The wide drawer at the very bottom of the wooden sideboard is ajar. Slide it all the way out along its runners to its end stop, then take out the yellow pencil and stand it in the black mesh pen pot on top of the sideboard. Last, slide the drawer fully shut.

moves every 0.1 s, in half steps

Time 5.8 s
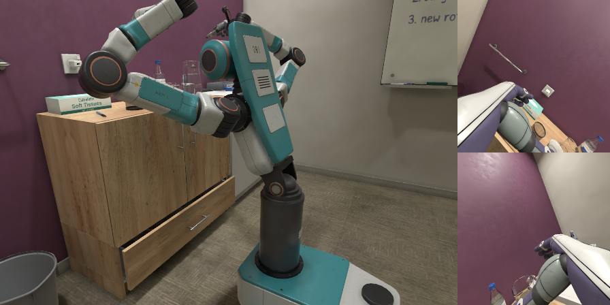C518 R481463627416535540527464589093t515490622i521603619m504605623r487605619l472601598e580498609 L433469508481527594598496521093t515510622i521397619m504395623r487394619l472399598e424506420

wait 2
Ri501500500r500493502l500498501
Ri502500500m501500500r500464501l501481507
Rm502500500r501442485l504457503
Rm502500500r503440464l509440482
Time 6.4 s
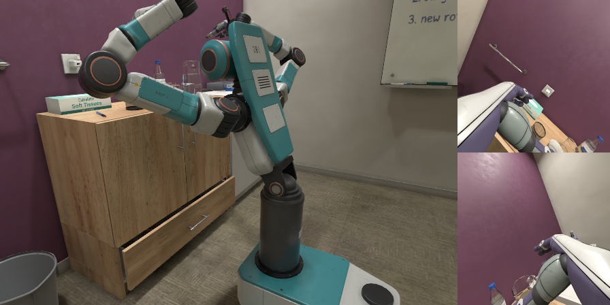C518 R481463627416535540527464589093t515490622i523603619m505605623r487569620l473581605e580498609 L433469508481527594598496521093t515510622i521397619m504395623r487394619l472399598e424506420

Ri501500500r504463462l509453467
Rr503485473l507475471
Rr501498490l502495487
Rr500498494l502498494
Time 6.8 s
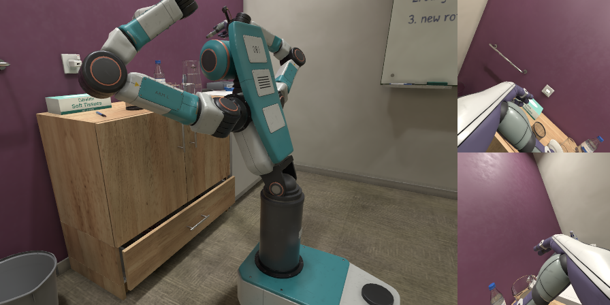C518 R481463627416536540527464589093t515490622i524603619m506605623r491533581l481533574e580498609 L433469508481527594598496521093t515510622i521397619m504395623r487394619l472399598e424506420

R503512504501498498500t500504500i500497501m500496500
R505532512500494496500t500507500i500494502m500493500
R509556522500488491500t500510500i500491503m500490500 L502498501
R510574528501484489500t500511500i500492502m500489500r500500499
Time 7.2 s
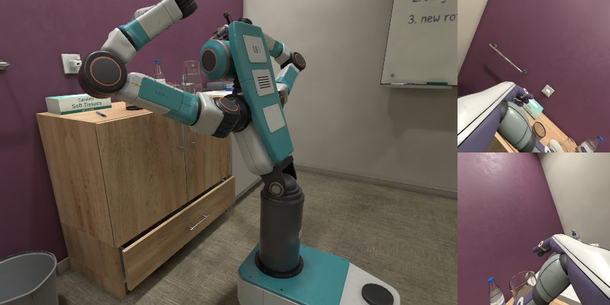C518 R481470630415539536522463590085t515497622i524597621m506598623r491531579l482532571e582506612 L432469508481528594598496521093t515510622i521397619m504395623r487394619l472399598e424506420

R513586532502484488500t500511500i500491502m500489500
R514594534501482485500t500511500i500491501m500489500
R514600534501482485500t500510500i500490501m500489500
R515602532502482488500t500507500i500489500m500489500
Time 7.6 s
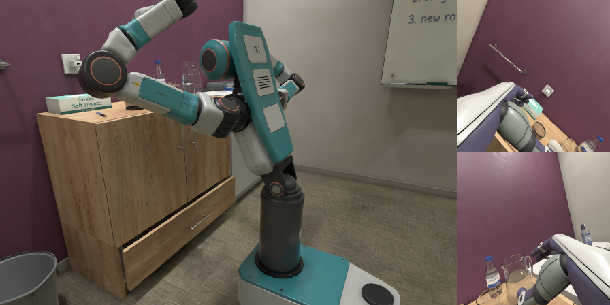C518 R484491637416547525505461592059t515510622i524586623m506584623r491531578l482532571e584532619 L433469508481528594598496521093t515510622i521397619m504395623r487394619l472399598e424506420

R517600529502482488500t500506500i500489500m500489500
R517600527503482486500t500505500i500490500m500489500e490634488
R519602524503484486500t500506500i500493500m500495500
R520604522502484488500t500507500i500495500m500496500
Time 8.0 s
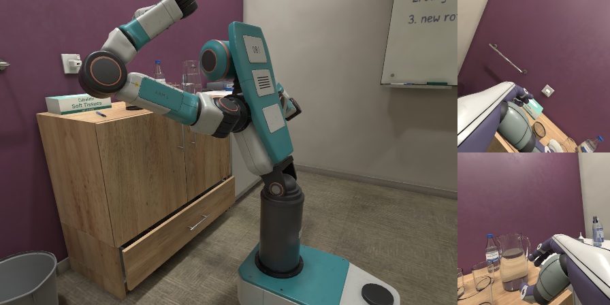C518 R488515642418555515489459591039t515518622i524573623m506571623r491531578l482532571e582564617 L433469508481528594598496521093t515510622i521397619m504395623r487394619l472399598e424506421

R520602517504484488500t500507500i500496500
R522602514504486488500t500497500i500498500
R521602507506486489500t501510497i499492499m500493498r500500497l501500498
R520604501506486489500t500502500i500499500m500499500r500500499l501500500
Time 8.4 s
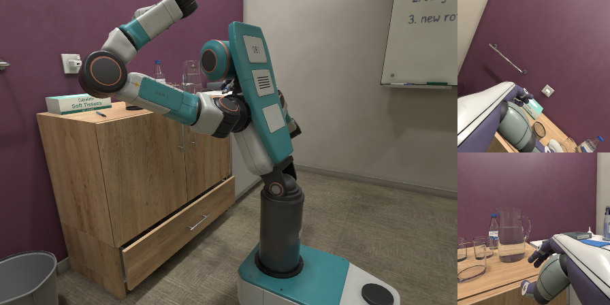C518 R492535645421561508477458588033t515521622i524569623m506569623r491531578l482532571e582587605 L433469508481528594598496521093t515510622i521397619m504395623r487394619l472399598e424506421

R516606495507486490500t500504500i500499500m500499500e519568424
R512604490506488492500i500503500m500503501r500500501e521560421
R503604486506488492500i500502500
R494604481508488493500
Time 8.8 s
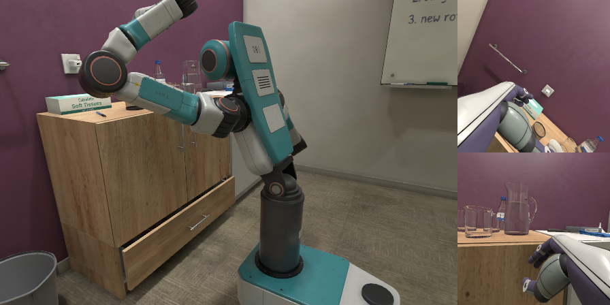C518 R495562643425566503464455582027t516526622i523568623m506569623r491531578l482532570e585602587 L433469508481528594598496521093t515510622i521397619m504395623r487394619l472399598e424506420

R490604477510490494500
R486602470510490494500
R481598463510490494500l500501500
R478596459510492494500
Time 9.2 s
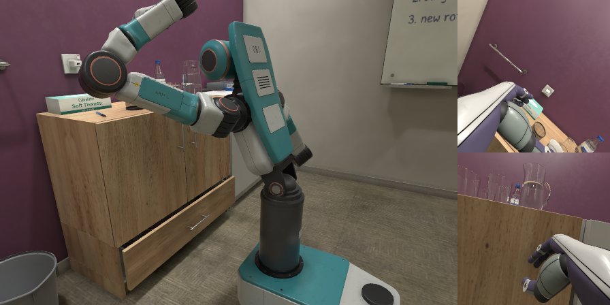C518 R492585637428569503456451575028t516526622i523569623m506569623r491531578l482532570e587609570 L433469508481528594598496521093t515510622i521397619m504395623r487394619l472399598e424506420

R478594455512492495500
R477592452511490497500
R477592450511488497500e507508443
R478592448509488496500
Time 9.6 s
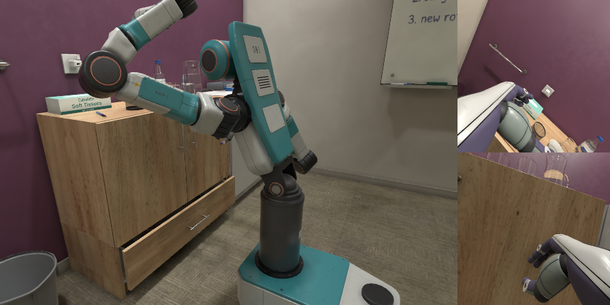C518 R487606626430572504449447567028t516526622i523569623m506569623r491531578l482533570e589612556 L433469508481528594598496521093t515510622i521397619m504395623r487394619l472399598e424506420

R478590446509488496500
R478590446511488497500
R479590444511486497500
R481590445509486496500
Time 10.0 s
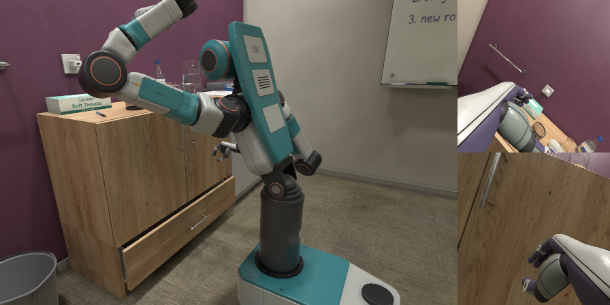C518 R482627614432573503441443557028t516526622i523569623m506569623r491531578l482533570e593611550 L433469508481528594598496521093t515510622i521397619m504395623r487394619l472399598e424506421

R481588445509484496500
R482586443509484496500e525472556
R486578450509486496500e524454602
R491564461506488497500e513438640
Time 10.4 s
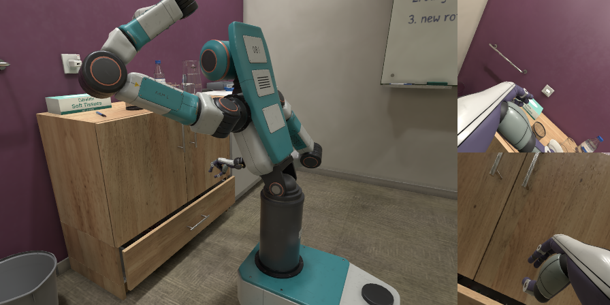C518 R478646602434575501433441546028t516526622i523569623m506569623r491531578l482533570e599604563 L433469507481527594598496521093t515510622i521397619m504395623r487394619l472399598e424506420

R496554469505490496500e493450618
R496556469505490496500e477478574
R493570458506484497500e463500553
R491586448506480497500e451512542
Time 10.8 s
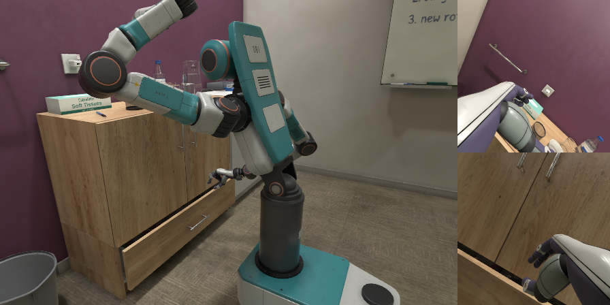C518 R477661594437577498428442537028t516526622i523569623m506569623r491531578l482533570e595598583 L433469508481527594598496521093t515510622i521397619m504395623r487394619l472399598e424506421

R489590447506480497500e446522530
R490588450506480497500
R490584454506480497500
R491570461506482497500
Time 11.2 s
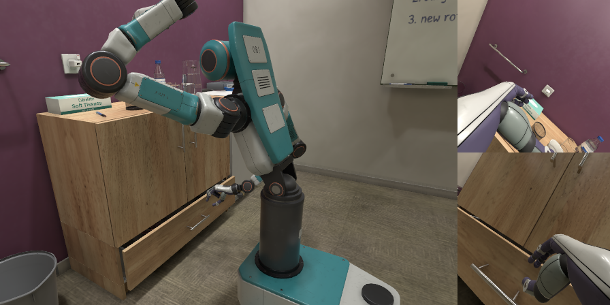C518 R474680583439579493422442522028t516526622i523569623m506569623r491531578l482533570e582603588 L433469508481528594598496521093t515510622i521397619m504395623r487394619l472399598e424506421

R494554472504486497500
R496538482502490496500
R499518493
hold
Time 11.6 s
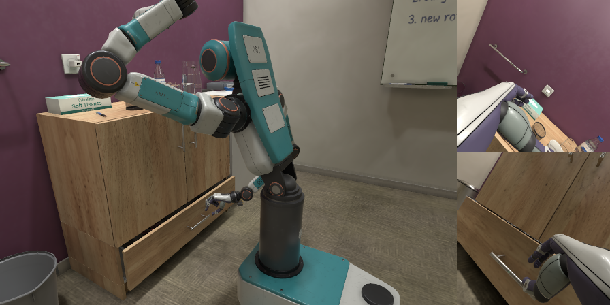C518 R473689578441580490419443515028t516526622i523569623m506569623r491531578l482533570e575607588 L433469508481528594598496521093t515510622i521397619m504395623r487394619l472399598e424506421

R501500498
hold
R496502498
R486514497
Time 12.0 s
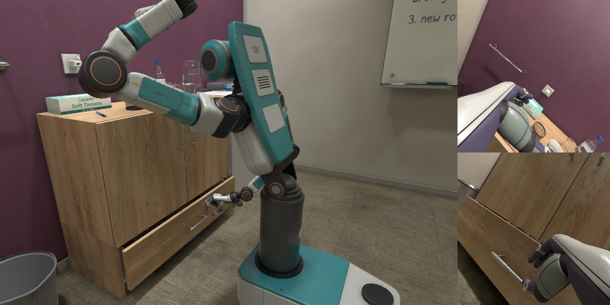C518 R473690578441580490419443515028t516526622i523569623m506569623r491531578l482533570e575607588 L433469508481528594598496521093t515510622i521397619m504395623r487394619l472399598e424506421

R476528494
R469536491 L500500500
R464542491499502502500
R466544491
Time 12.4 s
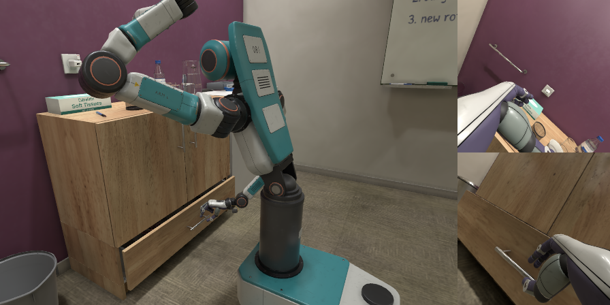C518 R465699576440580490420442516028t516526622i523569623m506569623r491531578l482533570e566613584 L433469508481528594598496521093t515510622i521397619m504395623r487394619l472399598e424506421

R468540492
R473532495
R481524497
R492512498
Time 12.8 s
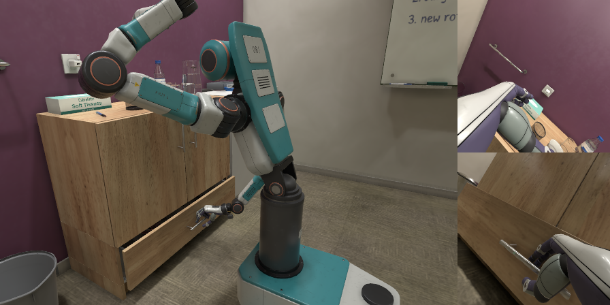C518 R460706575440580490420442516027t516526622i523569623m506569623r491531578l482533570e555617580 L433469508481528594598496521093t515510622i521397619m504395623r487394619l472399598e424506421

hold
hold
Rt499502500i500499500m500498500
Rt499505500i500496500m500495500
Rm500495500
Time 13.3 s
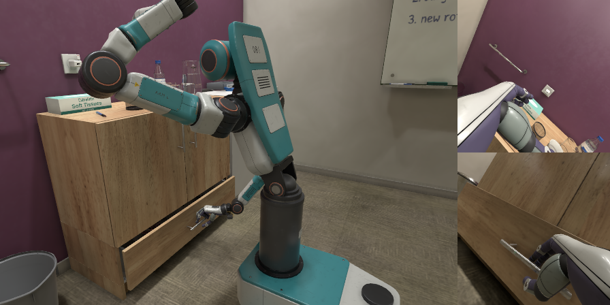C518 R460706575441580490420442516022t515529622i524567623m506566623r491531578l482533570e555617580 L433469508481528594598496521093t515510622i521397619m504395623r487394619l472399598e424506421

Rt500504500i500495500m500495500
Rt500504500i500495500m500495500
Rt500504500i500495499m500495500
Rt500504500i500495499m500495500
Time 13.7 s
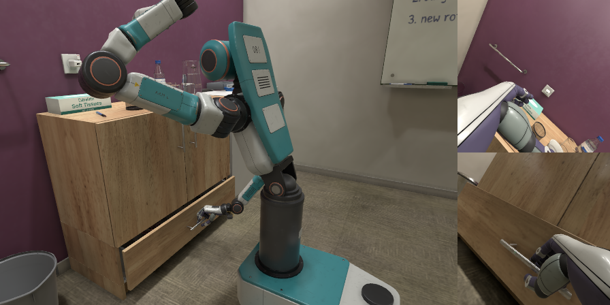C518 R460706575441580490420442516011t515534622i524561622m506559623r491531578l482533570e555617580 L432469508481528594598496521093t515510622i521397619m504395623r487394619l472399598e424506421

Rt500504500m500495500
Rt500504500i500503501m500495500
Rt500504500m500494500
Rt500504500
